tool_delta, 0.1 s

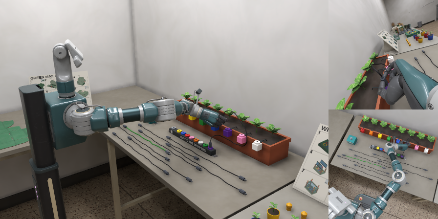R 299 672 1590, 81 48 34, 42 -7 -91, 2, tips 18 34 106, 19 58 107, 7 45 63, -10 44 55, -22 42 51. Base. Camera 836, -1 35 94, 100 4 0

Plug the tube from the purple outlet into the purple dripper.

R493495513499502500498t500511495i503488492m500499500r500500500l500500500 B500500500
